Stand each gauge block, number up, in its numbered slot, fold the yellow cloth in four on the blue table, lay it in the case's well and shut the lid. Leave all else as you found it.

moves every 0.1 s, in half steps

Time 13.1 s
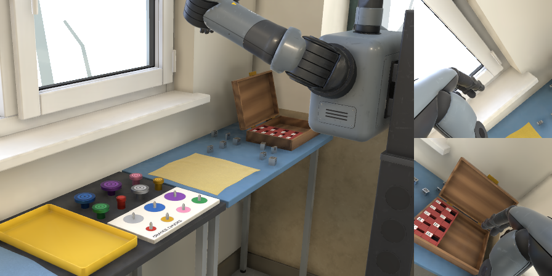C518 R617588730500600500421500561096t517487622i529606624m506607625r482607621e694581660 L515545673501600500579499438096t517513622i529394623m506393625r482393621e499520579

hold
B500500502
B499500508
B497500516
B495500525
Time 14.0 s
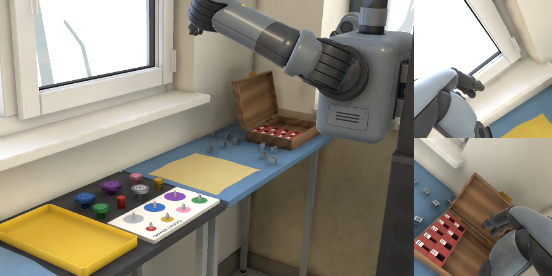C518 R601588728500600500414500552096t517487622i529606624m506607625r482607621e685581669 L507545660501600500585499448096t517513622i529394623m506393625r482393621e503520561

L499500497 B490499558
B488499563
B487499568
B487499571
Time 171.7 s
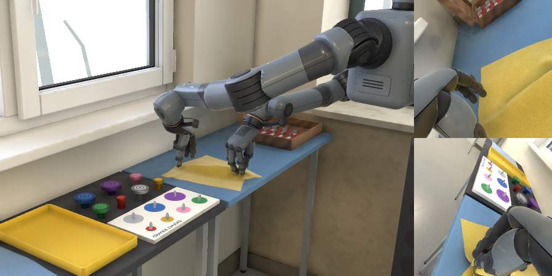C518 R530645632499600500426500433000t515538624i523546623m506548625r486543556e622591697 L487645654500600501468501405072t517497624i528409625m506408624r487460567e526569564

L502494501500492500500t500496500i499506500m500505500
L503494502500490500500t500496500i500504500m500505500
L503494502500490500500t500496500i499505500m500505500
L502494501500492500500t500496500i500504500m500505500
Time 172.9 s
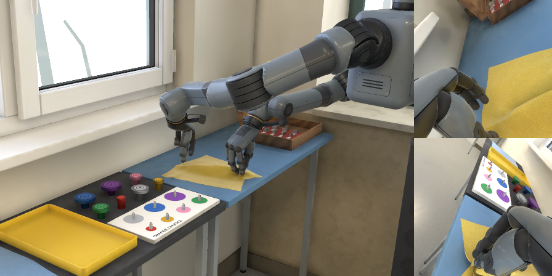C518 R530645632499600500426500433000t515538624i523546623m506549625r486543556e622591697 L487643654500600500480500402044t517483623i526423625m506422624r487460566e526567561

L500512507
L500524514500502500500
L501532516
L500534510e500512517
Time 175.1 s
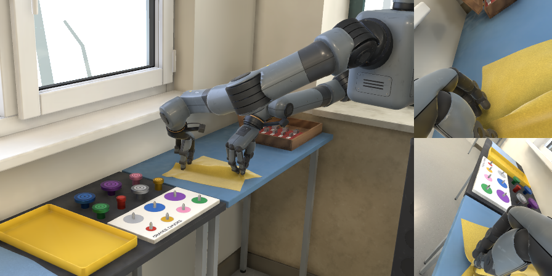C518 R530645632499600500426500433000t515538624i523546623m506548625r486543556e622591697 L487651657500600500479500402029t516481624i525435625m506436625r487460567e526571566

Lt501493500i500505500m500505500
Lt500492499i500505500m500505500
Lt500492499i500505500m500505500
Lt501492500i500505500m500505500
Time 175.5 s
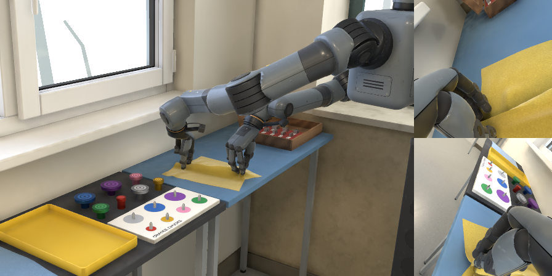C518 R530645632499600500426500433000t515538624i523546623m506548625r486543556e622591697 L487651657500600500479500402018t516476624i525440625m506441625r487460567e526571566

Li500505500m500505500
Lt501495500i499505500m500505500
Lt500493500i499506500m500505500
Lt500492500i499506500m500505500
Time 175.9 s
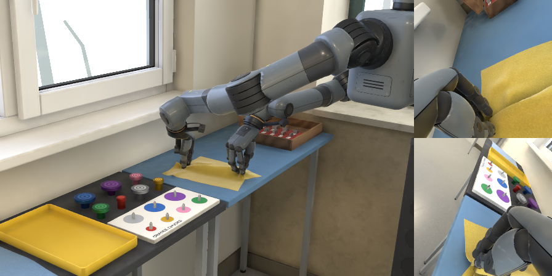C518 R530645632499600500426500433000t515538624i523546623m506548625r486543556e622591697 L487650657500600500479500402006t516470624i524446625m506448625r487460567e526571566

Lt500492500i499506499m500505500
Lt501491499
Lt501491499
Lt501491499
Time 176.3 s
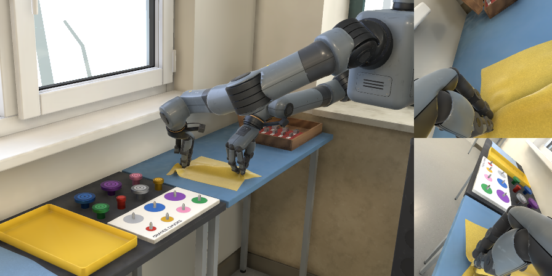C518 R530645632499600500426500433000t515538624i523546623m506548625r486543556e622591697 L487650657500600500479500402000t516464625i524452624m506452625r487460567e526571566

Lt501491499
Lm500501499
Lt503480493i499508497m500508495r500500498
Lt505466483i499516492m500515490r500500497
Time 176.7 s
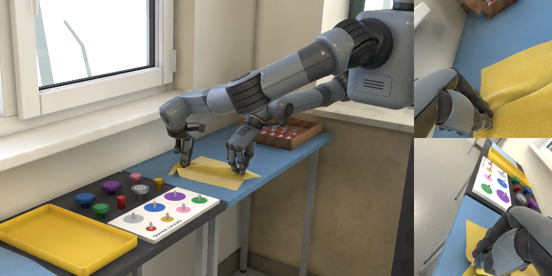C518 R530645632499600500426500433000t515538624i523546623m506548625r486543556e622591697 L487650657500600500479500402000t516459625i524451625m506453624r487460566e526571566

Lt507458475i498522489m500518487r500500497
R500500500 L503508499r500500497
R503496499 L505498496t507461477r500500497
R507492497 L506484495r500500497
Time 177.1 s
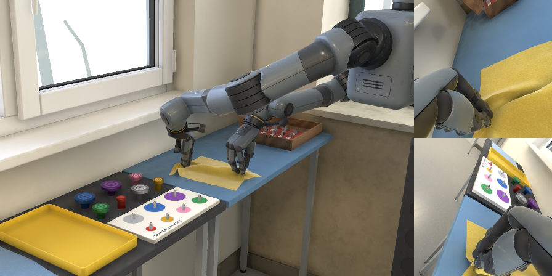C518 R530645632499600500426500433000t515538624i523546623m506548625r486543556e622591697 L488650657500600500479500402000t516456623i524451624m506455623r487460562e526571565

R509488494500502500500 L506470495m500516489r500500497
R512484494 L509462494r500500497
R511486495 L509466494
R508490496 L505474496r500499498
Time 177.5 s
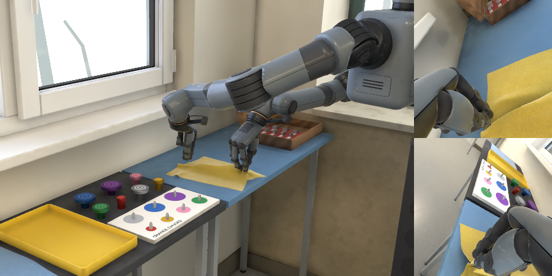C518 R532642631499600500425499433000t515538624i523546623m506548625r486543556e623591698 L489643656500600501479500402000t516456623i524451624m506455623r487460559e526567561

L503486499
Lt501501500i500498500m500494501r500499501
Lr500500505
Lm500495501r500501506
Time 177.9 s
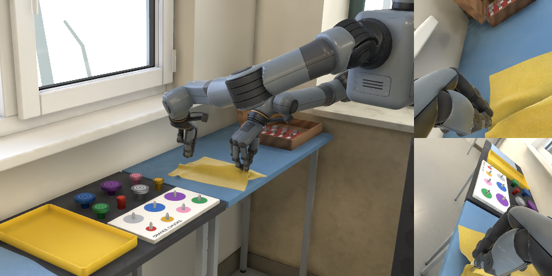C518 R533641630499600500425500433000t515538624i523546623m506548625r486543556e623591698 L490642656500600500479500402000t516457624i524449625m506452623r487459559e526566561

Lt502486495i499508497m500504498r500500502
Lt502482493i499510496m500506497r500500497
Lt502489496i499507498m500503499r500500497
Lt501497499i500503499m500499501r500500497
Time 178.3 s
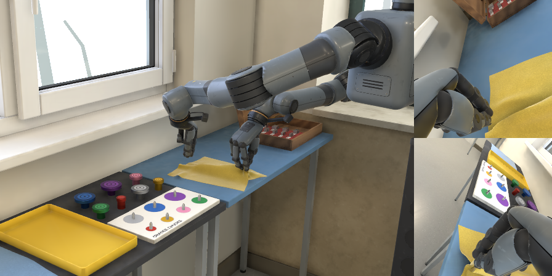C518 R533641630499600500425500433000t515538624i523546623m506548625r486543556e623591698 L490642656500600500479501402000t516456623i524447625m506452623r487459560e526566561

Lt500501499i500501499m500497501r500499498
Lt500501499i500501499r500500501
Lt500499499r500500504
Lt500497499i500502499m500499500r500500503
